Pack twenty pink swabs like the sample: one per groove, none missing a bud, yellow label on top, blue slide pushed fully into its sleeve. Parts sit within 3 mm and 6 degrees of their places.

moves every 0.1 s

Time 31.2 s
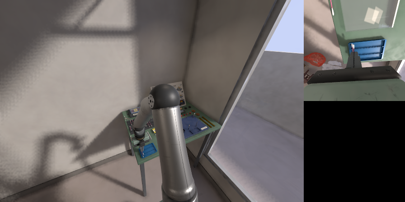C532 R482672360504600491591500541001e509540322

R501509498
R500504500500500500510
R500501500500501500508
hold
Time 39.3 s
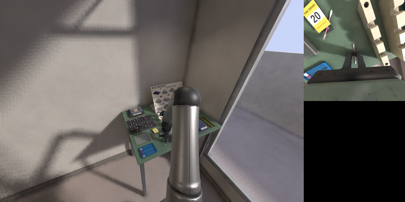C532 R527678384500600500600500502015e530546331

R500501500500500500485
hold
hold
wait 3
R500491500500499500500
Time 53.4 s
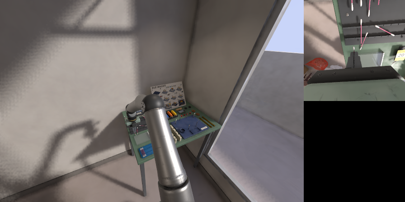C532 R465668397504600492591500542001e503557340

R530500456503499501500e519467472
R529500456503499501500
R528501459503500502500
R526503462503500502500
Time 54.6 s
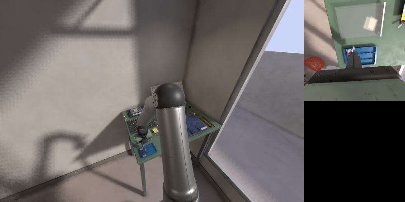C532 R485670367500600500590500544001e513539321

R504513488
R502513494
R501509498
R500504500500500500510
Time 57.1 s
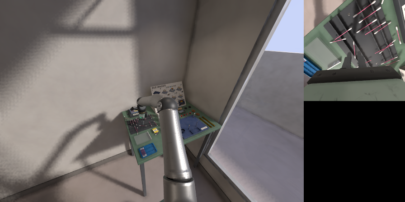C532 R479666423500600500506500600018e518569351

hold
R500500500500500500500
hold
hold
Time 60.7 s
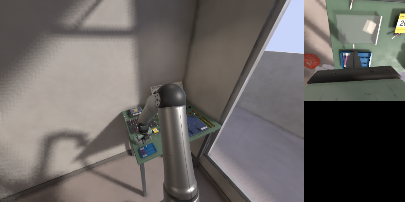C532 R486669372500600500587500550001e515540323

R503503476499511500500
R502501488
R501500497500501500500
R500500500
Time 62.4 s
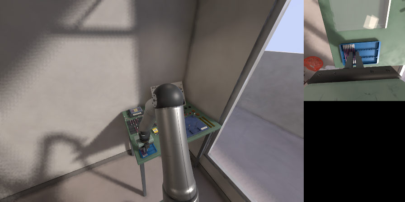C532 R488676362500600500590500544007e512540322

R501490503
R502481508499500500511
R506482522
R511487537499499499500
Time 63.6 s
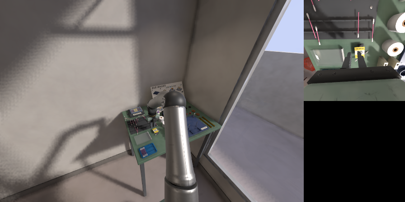C532 R502665413502600496588500548018e523556341

R514499548499498499500
R513501545
R510503536
R507503526
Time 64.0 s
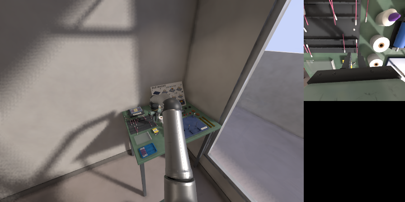C532 R507666431503600494587500549018e523571352

R503501514
hold
R500500500500499500500
hold
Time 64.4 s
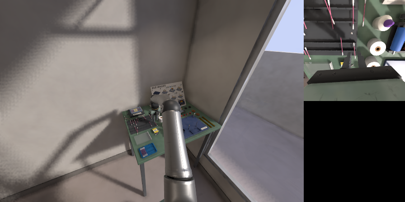C532 R508666433503600494587500550018e523574354

hold
R500499499500500500497
hold
R500502500
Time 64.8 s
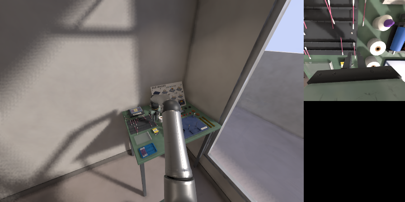C532 R508666433503600494587500550015e523574354

R500511500
R501519500
R501520500
R500515500
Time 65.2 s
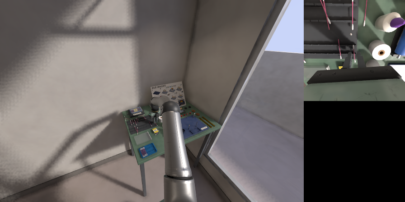C532 R508673433503600494587500550015e523577355

R500509499
hold
hold
R500500500500500500485
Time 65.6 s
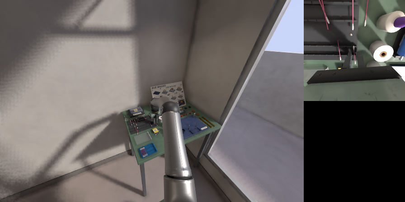C532 R508674433503600494587500550016e523578356

hold
hold
hold
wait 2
R499492498
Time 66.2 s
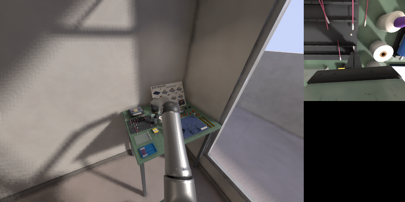C532 R508674433503600494587500550001e523578356

R498484494500501500500
R494483481
R489488468500501499500
R486493459499501499500
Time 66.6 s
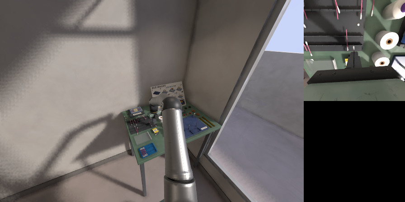C532 R505668422504600494588499548001e523568350

R485498455499501500500
R485500453499502500500
R484500453
R484500453499501500500
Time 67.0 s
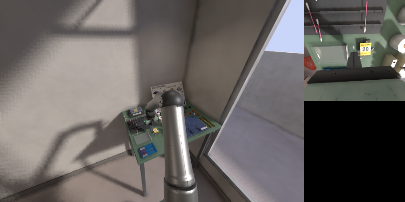C532 R498668402504600494588500547001e520555340

R485500453498501500500
R485501453498502499500e495481480
R485502454
R485502456499501500500
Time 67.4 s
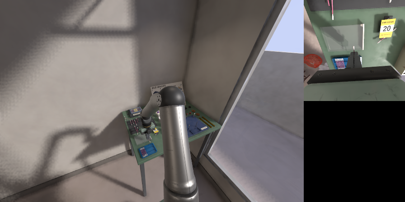C532 R491669381504600492589500545001e517546331

R487502460499501500500
R490503468
R493503477
R496502489
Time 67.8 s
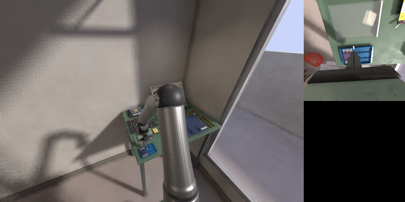C532 R487670369504600491590500544001e514541325

R499500497
R500500500
hold
R500501499
R502504493500501500500
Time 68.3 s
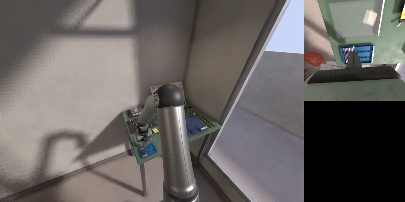C532 R487670368504600491590500544001e514541324

R505509487
R504512489
R502512494
R501509498
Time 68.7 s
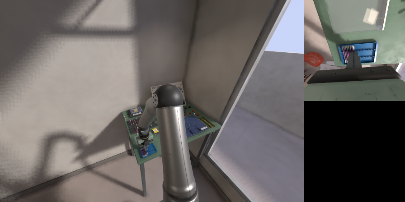C532 R489675364504600491590500543001e513542325

R500504500500500500510
R500501500500500500508
hold
R500500500
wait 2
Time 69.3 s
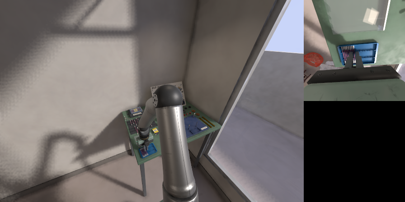C532 R489676364504600491590500543007e513542326

R500491503
R500483508500500500511
R501483522502500501500
R503488537503500502500
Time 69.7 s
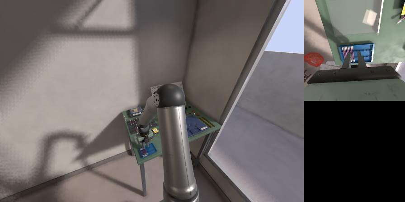C532 R489670369504600492590500543018e515541324

R504493546504500502500
R504496549504501502500
R504498550504501502500
R505498551505500502500
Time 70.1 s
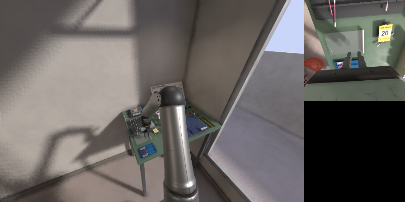C532 R491668390501600498591500542018e517546331

R505497550505500502500
R504497550505501502500
R504498551505501502500
R504498551505500502500
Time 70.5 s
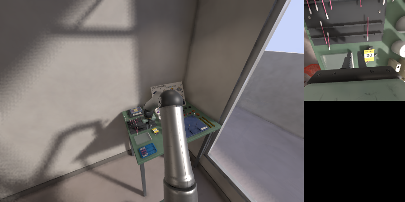C532 R493667412498600505591500542018e519555340

R504498550505500502500
R504497550505501502500e506528521
R504498550505501502500
R505499550505500502500
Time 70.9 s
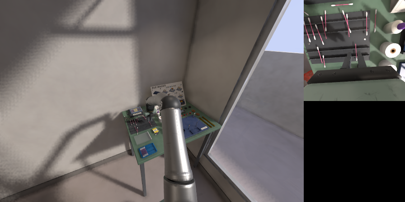C532 R494665434495599511591500541018e521567350

R503500548505500502500
R503501544504501502500
R503502535503500501500
R502503526503500501500
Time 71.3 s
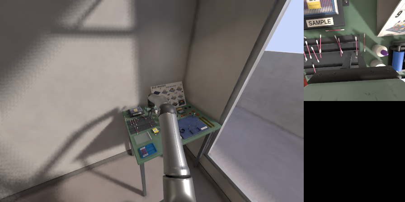C532 R496666453492598516591500541018e520584358

R500502514
hold
hold
hold
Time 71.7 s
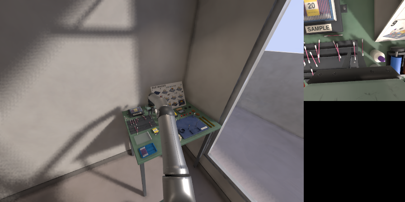C532 R496666457492598518591500541018e519588360

R500510501500500500497
R500519501
R499521501
R499514502
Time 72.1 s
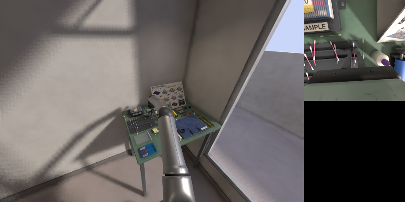C532 R496672457492598518591500541015e519591361

R500508502
R500503501
hold
R500500500500500500485
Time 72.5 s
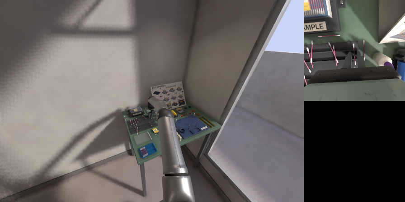C532 R496675457492598518591500541015e518593361

hold
hold
hold
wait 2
R500490496
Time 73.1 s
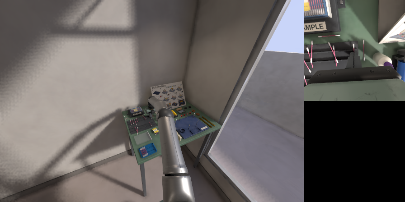C532 R496674457492598518591500541001e518593361

R500481489
R499481474
R497490459
R496495449
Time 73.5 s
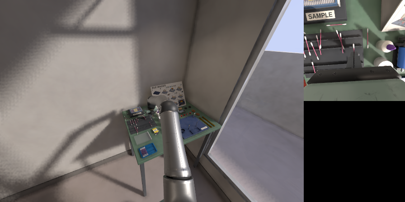C532 R495668444492598519591500541001e521576355

R496498446500499500500
R496501445
R495501444
R495501445
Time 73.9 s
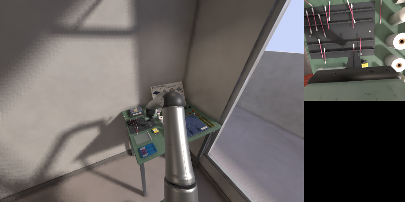C532 R493668420491598519591500542001e522557342

R495501445499499499500
R496501445
R495500445
R495500445
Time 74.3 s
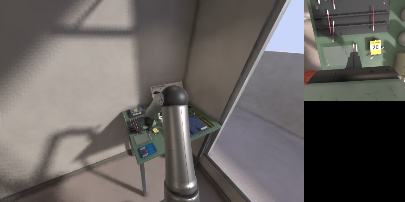C532 R491668396492598519591499542001e519545330

R495501446499499500500
R496502448
R496503451
R497504461
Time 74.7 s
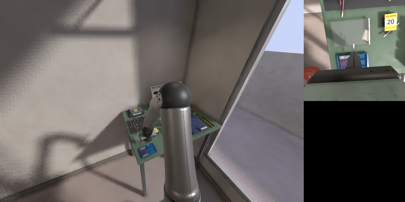C532 R489669373492598518590499543001e516537318

R498504472
R499502486
R500500496
hold
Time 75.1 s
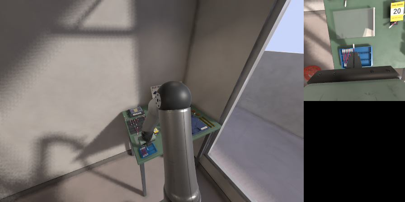C532 R489669368492598518590500543001e515535314

hold
R502505493
R504510486
R503512488
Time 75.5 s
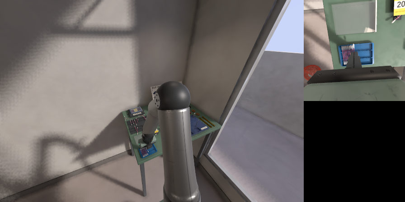C532 R490672364492598518590500543001e514535315

R502512494
R501509498
R500505499500500500510
R500502500500500500508
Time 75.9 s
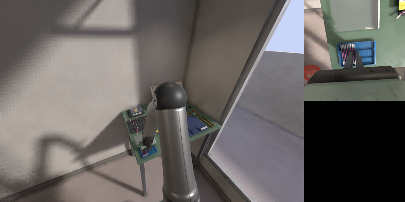C532 R490675363492598518590500543008e513537317

hold
hold
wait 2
R500490502
R497482507500500500511
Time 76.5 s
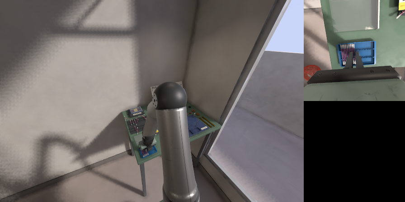C532 R490674364492598518590500543007e514536316

R490483520499500500500
R483488534
R479493542498500499500e497512522
R477496544
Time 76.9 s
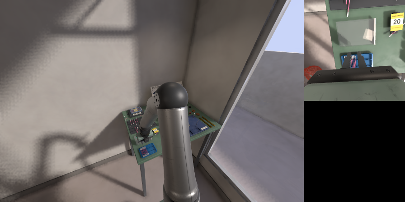C532 R484668377493598516590500543018e514538320

R476497546499501499500
R476497546499501499500
R477497546499501500500
R477498546498500500500
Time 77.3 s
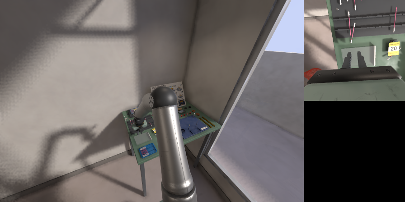C532 R473667397494599514591500542018e509547331

R477497546
R477497546499501499500
R477497546499501499500
R476498546
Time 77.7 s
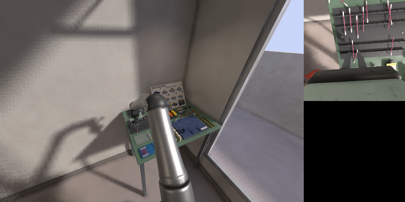C532 R463666417495599511591500541018e503561343

R478500545499500500500
R480501541
R483502533500501500500
R487502524
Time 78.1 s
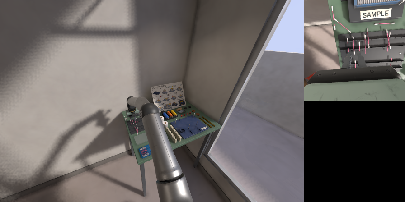C532 R455666434496600509591500541018e496580352

R494501513
R498500504500500500500
hold
hold
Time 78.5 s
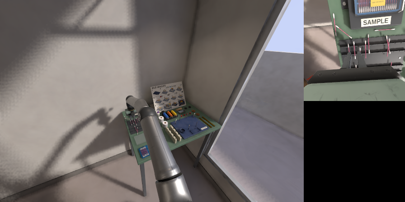C532 R453667438496600509591500541018e494585354

R500500500501500500493
hold
R500500501500500500500
hold
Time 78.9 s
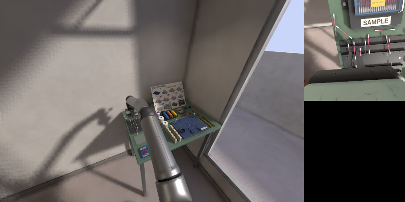C532 R453667438496599509591500541011e494585354

R500502500
R500510500
R500519501
R500520501
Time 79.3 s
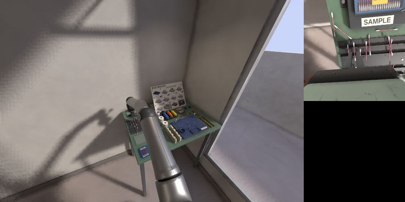C532 R453671438496600509591500541011e494587355

R499515501
R500508501
hold
hold
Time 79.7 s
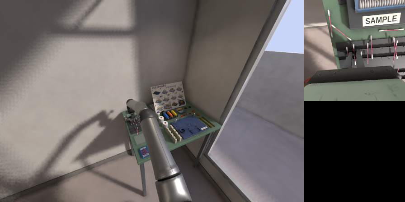C532 R453675438496600509591500541011e493590356

R500500500500500500489
hold
hold
hold
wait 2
